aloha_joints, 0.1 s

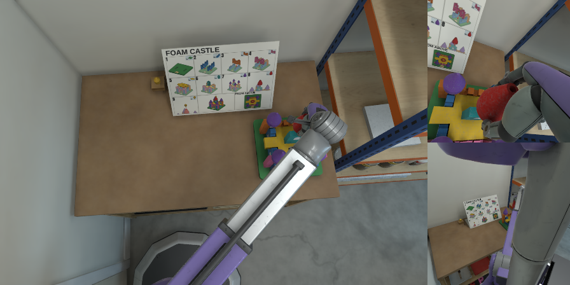R joints 68 100 223 13 -74 -20, 383 -684 1088, -5 16 -99, 67 -73 -15, 51, tips 16 14 122, 24 80 123, 6 80 123, -8 28 64, -17 31 56. Torso joints 680. Base. Camera 212 -282 2004, 25 -12 -96, -44 -90 0
[1.189, 1.746, 0.223, 0.227, -1.299, -0.342, 0.55, 0.016, 0.014, 0.122, 0.024, 0.080, 0.123, 0.006, 0.080, 0.123, -0.008, 0.028, 0.064, -0.017, 0.031, 0.056, 0.680, 0.000, 0.000, 0.000]

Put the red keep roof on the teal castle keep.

[1.212, 1.714, 0.228, 0.279, -1.289, -0.361, 0.39, 0.015, 0.026, 0.120, 0.023, 0.073, 0.123, 0.006, 0.073, 0.122, -0.009, 0.028, 0.063, -0.017, 0.031, 0.057, 0.680, 0.000, 0.000, 0.000]
